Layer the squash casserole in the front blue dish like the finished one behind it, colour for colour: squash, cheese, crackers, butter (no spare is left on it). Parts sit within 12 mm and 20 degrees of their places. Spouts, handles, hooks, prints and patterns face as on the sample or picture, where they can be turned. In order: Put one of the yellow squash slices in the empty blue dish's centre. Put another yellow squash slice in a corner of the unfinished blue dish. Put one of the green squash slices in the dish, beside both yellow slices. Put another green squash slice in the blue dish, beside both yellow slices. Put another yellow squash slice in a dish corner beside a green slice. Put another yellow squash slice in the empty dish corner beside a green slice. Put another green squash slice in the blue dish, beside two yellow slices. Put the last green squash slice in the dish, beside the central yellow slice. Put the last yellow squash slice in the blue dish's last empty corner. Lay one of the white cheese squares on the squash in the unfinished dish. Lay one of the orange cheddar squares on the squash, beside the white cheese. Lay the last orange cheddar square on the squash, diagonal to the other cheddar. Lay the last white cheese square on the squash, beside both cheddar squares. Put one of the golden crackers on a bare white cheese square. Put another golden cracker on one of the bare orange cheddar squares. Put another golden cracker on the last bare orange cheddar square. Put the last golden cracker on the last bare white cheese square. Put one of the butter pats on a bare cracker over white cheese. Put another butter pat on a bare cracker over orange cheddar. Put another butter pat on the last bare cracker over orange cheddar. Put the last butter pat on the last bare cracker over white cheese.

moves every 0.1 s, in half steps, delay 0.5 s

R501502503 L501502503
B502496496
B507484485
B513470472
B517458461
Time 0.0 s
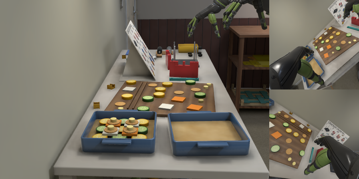C518 R571561622500600500403500526096t515488623i521606624m504606625r487607622l472604602e613515691 L589539538500600500597500474096t515512623i521394624m504394625r487393622l472396602e656531484

B520451455
B520450454
B518456459
B514466469
B508480482
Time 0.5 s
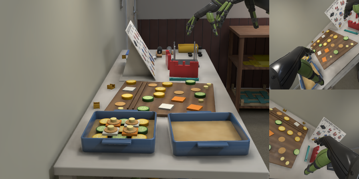C518 R571561637500600500405500531096t515488623i521606624m504606625r487607622l472604602e616515701 L584539552500600500595501469096t515512623i521394624m504394625r487393622l472396602e649531492

hold
hold
hold
hold
hold
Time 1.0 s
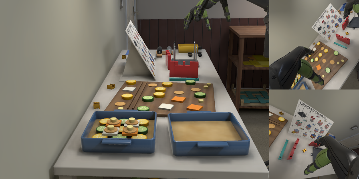C518 R573561679500600499411501545096t515488623i521606624m504606625r487607622l472604602e628515736 L573539594500600499589500455096t515512623i521394624m504394625r487393622l472396602e628531524

hold
hold
hold
E505499
E526494
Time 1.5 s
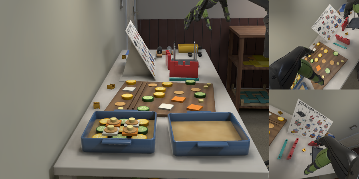C518 R574561678500600500411501545096t515488623i521606624m504606625r487607622l472604602e630515738 L573539593500600500589500455096t515512623i521394624m504394625r487393622l472396602e628531526

E557487
E586481
E599478
E591480
E564486
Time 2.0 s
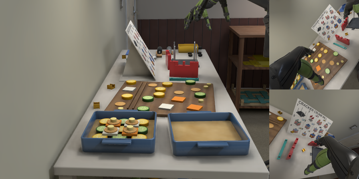C518 R574561679500600500411501545096t515488623i521606624m504606625r487607622l472604602e630515738 L573539593500600500589500455096t515512623i521394624m504394625r487393622l472396602e627531526

hold
hold
hold
hold
hold
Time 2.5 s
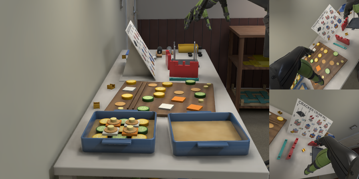C518 R574561679500600500411501545096t515488623i521606624m504606625r487607622l472604602e630515738 L573539593500600500589500455096t515512623i521394624m504394625r487393622l472396602e628531526

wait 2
Lm500503500
Li498500500m500520498r500513502l500503502
Li496500500m500547483r501546492l502524507
Li495500500m502555459r502561468l506556494
Lm502538455r502548450l507560465
Li498500500m502514468r502520459l504536454
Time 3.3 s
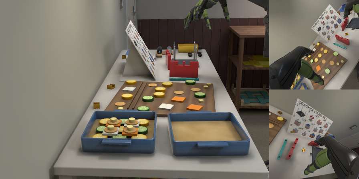C518 R574561679500600500411501545096t515488623i521606624m504606625r487607622l472604602e630515738 L573539593500600500589500455096t515512623i521394624m504394625r487393622l472396602e628531526

Ll501508468
Ll500499486
Lt500498501i500502501r500499494l501499494
L494506501500498500500t500488501i500511501
L486512499500494500500i500512501
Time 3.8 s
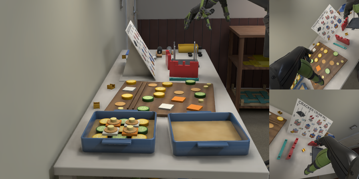C518 R574561679500600500411501545096t515488623i521606624m504606625r487607622l472604602e630515738 L573539593500600500589500455071t515512623i516396624m506456582r490460582l479460583e628531526

L470522496500488500500t500487501i500513500r500500499
L453534496500482500500i500512500
L437546493500476500500t500494499i500511500
L425554489500472500500t500491499i500506500
L422560489499472502500t500499500
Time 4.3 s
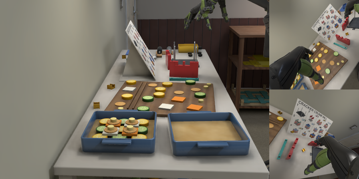C518 R574561679500600500411501545096t515488623i521606624m504606625r487607622l472604602e630515738 L572540593500600500590500456062t515507624i515403626m506456574r490459566l479461559e627531526

L422564489499472502500t500490500i500512499m500500498r500500498l500500499
L423566490499470502500t500496500i500501500m500501500r500501500l500500501
L425568492500470503500t500497499m500500501r500500501l500500501
L428570491502470501500t500500499m500500501r500500501
L432574489500470500500
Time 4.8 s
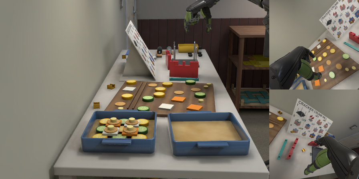C518 R574561679500600500411500545096t515488623i521606624m504606625r487607622l472604602e630515738 L556551590501600500597499475039t515491624i515418625m506456574r490460566l479461559e623530527

L436578490499472502500
L442582492499472502500
L451584494499470502500t500500501
L463584496499472502500
L474574497499476502500
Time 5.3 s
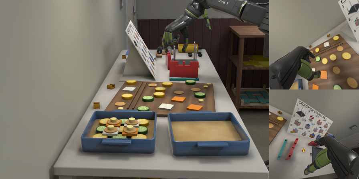C518 R574561679500600500411500545096t515488623i521606624m504606625r487607622l472604602e630515738 L535569587501600500600499503034t515487624i515420625m506457574r490460566l479461560e611536531

L487560500499482502500
L494544501500488500500
L500530500502494501500
L503516500
hold
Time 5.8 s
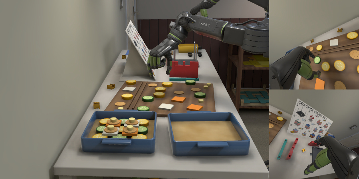C518 R573561679500600500411501545096t515488623i521606624m504606625r487607622l472604602e630515738 L520594585501600500595499530034t515487625i515419625m506457574r490460566l479461560e597552537

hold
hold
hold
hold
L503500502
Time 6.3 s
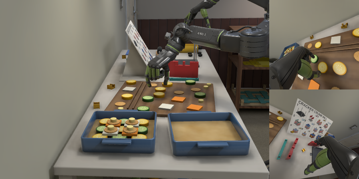C518 R574561679500600500411501545096t515488623i521606624m504606625r487607622l472604602e630515738 L519601584500600500593500536034t515487625i515419625m506457574r490460566l479461560e596554538

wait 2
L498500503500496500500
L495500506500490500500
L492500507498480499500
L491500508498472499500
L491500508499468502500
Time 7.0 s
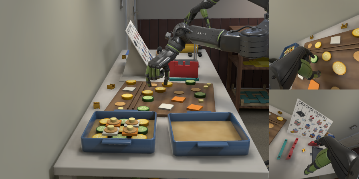C518 R574561679500600500411501545096t515488623i521606624m504606625r487607622l472604602e630515738 L519601585500600500593500536034t515487625i515419625m506457574r490460566l479461560e596554538

L491500508499466502500
L491500508500466500500
L491500508500466500500
L492502507498464499500
L492502507498464499500e470514540
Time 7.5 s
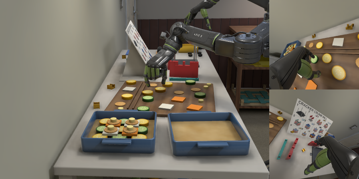C518 R574561679500600500411501545096t515488623i521606624m504606625r487607622l472604602e630515738 L517601586501600500587499549034t515487625i515419625m506457574r490460566l479461560e592561542

L491500508499466502500
L493500509499466502500
L493502509500466500500e472486532
L491500508500466500500e471456520
L492498504500472500500e475452516
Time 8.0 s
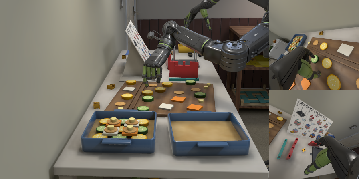C518 R573561679500600500411501545096t515488623i521606624m504606625r487607622l472604602e630515738 L515601588500600500567499575034t515487625i515419625m506457574r490460566l479461560e584569553

L493500505500480500500e482468516
L492500507500488500500e488484516
L494500508
hold
L502500501
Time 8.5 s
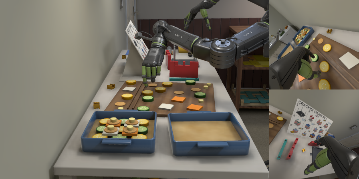C518 R573561679501600500411501545096t515488623i521606624m504606625r487607622l472604602e630515738 L511601590500600500539500592034t515487625i515419625m506457574r490460566l479461560e576566562

hold
hold
L505512507
L506526512
L505538509
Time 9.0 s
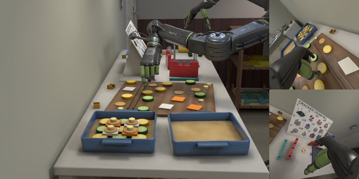C518 R573561679501600500411501545096t515488623i521606624m504606625r487607622l472604602e630515738 L509601591500600500529500596034t515487625i515419625m506457574r490460566l479461560e573562565

L505542504
L503534502
L502522501
L502510501
hold
hold
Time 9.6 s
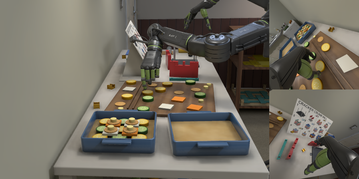C518 R573561679501600500411501545096t515488623i521606624m504606625r487607622l472604602e630515738 L510607593500600500529500596034t515487625i515419625m506457574r490460566l479461560e574565566

L503500500
L503506500
L503510500
L502512501
L502510501
L503500500
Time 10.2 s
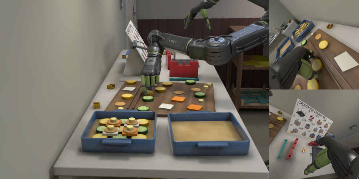C518 R573561679500600500411501545096t515488623i521606624m504606625r487607622l472604602e630515738 L510611593500600500529500596034t515487625i515419625m506457574r490460566l479461560e574566566

hold
L502500501
hold
hold
Li500501500
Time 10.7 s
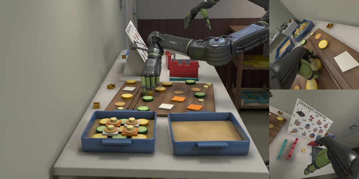C518 R574561679500600500411501545096t515488623i521606624m504606625r487607622l472604602e630515738 L510612593500600500529500596034t515487625i515419625m506457574r490460566l479461560e574567566

Li499501500
hold
L503502502t500495499i500505500
Lt500495500
Lt500495500i501505500
Lt499496500i500505500
Lt500497500m500500499r500500499l500500499
Lt501494499i501508499m500500497r500500497l500500497
Lt501494499l501500497
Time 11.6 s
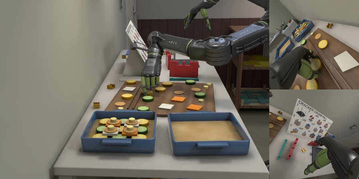C518 R573561679500600500411501545096t515488623i521606624m504606625r487607622l472604602e630515738 L510612593500600500529500596030t515484624i515421625m506457574r490460566l479461560e574567566

Lt500493499i501508499m500500497r500500497
Lm500500497r500500497l501499498
Lm500500497r500500497l500500498
Lm500500497r500500497l500500498
L503498500t501493499m500500497r500500497l500500498
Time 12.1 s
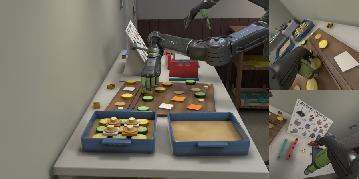C518 R573561679500600500411501545096t515488623i521606624m504606625r487607622l472604602e630515738 L510612593500600500529500596025t515481624i515424625m506456572r490460564l479461558e574567566

L503486500
L502468497m500499497r500499498l500499498
L508448486
L515438468500504500500
L528450438500508500500r499498499
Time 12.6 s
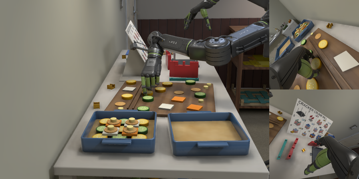C518 R573561679501600500411501545096t515488623i521606624m504606625r487607622l472604602e630515738 L510612593500600500530500596025t515481624i515424625m506456567r490460560l479460554e574567566

L540470414500510500500
L543488404500514500500
L544498402500516500500
L544500402500514500500
L544498402500514500500
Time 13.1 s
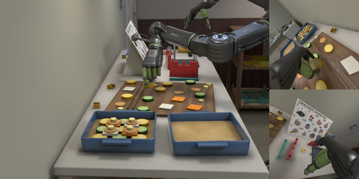C518 R573561679501600500411501545096t515488623i521606624m504606625r487607622l472604602e630515738 L512601588500600500532500595026t515481624i515424625m506455564r490459558l478459552e575563562

L544500402500516500500
L544500402500516500500
L544498402500514500500e590442464
L544498402500514500500
L544500402500516500500
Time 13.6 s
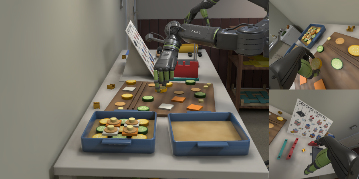C518 R573561679501600500411501545096t515488623i521606624m504606625r487607622l472604602e630515738 L524598558500600500545500589026t515481624i515424625m506455564r490458557l478459552e599549536

L543500401500516500500
L543500401500514500500
L543500401499514502500
L543500401500514503500
L542502405502510501500
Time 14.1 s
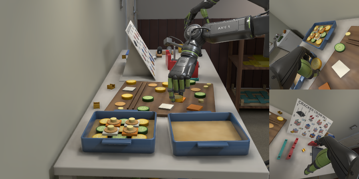C518 R574561679501600500411501545096t515488623i521606624m504606625r487607622l472604602e630515738 L536598531501600500558500582026t515481624i515424625m506455564r490458557l478459552e622533527

L537512417500506500500
L529524434497504500500
L517538462
L508542486
L501536498500500500500
